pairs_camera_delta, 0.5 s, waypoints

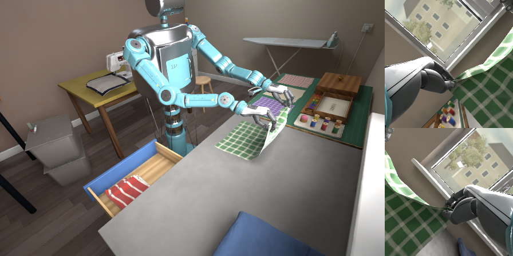R 329 4 782, 52 84 15, 67 -29 -68, 0, tips 18 44 122, 24 59 124, 4 58 125. L 489 -117 943, 52 84 15, -50 15 85, 0, tips 17 -47 123, 22 -60 126, 5 -56 123. Base. Camera 1461, -7 -81 -58

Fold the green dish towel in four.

R: position x=-7 y=+0 z=+6 rotation rx=+0.0 ry=+0.3 rz=-0.4 thumb thumb_x=+3 thumb_y=+31 thumb_z=-19 index index_x=-4 index_y=-22 index_z=-11 middle middle_x=+1 middle_y=-13 middle_z=-7 | L: position x=-7 y=-1 z=+7 rotation rx=+0.0 ry=+0.3 rz=-0.4 thumb thumb_x=+4 thumb_y=-35 thumb_z=-23 index index_x=-3 index_y=+30 index_z=-15 middle middle_x=+0 middle_y=+9 middle_z=-5 | base forward=+0 left=+0 turn_left=+0.0
